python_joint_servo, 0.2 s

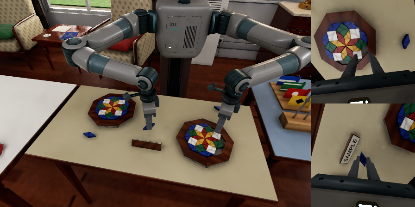R joints 89 38 -94 107 -92 86 -31, 583 -179 66, 0 0 -100, -99 -17 0, 23. L joints 93 34 -99 104 -90 82 -46, 592 148 67, 0 0 -100, -90 44 0, 41. Torso joints 647. Base. Camera 1112 -146 695, -73 0 -68, -1 100 1
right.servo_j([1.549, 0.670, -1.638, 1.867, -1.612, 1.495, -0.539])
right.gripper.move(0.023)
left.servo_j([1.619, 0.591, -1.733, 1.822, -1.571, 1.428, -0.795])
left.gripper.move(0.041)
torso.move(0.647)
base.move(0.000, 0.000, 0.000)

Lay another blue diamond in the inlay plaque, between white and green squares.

right.servo_j([1.556, 0.512, -1.623, 1.742, -1.595, 1.509, -0.531])
right.gripper.move(0.001)
left.servo_j([1.624, 0.655, -1.733, 1.953, -1.577, 1.431, -0.667])
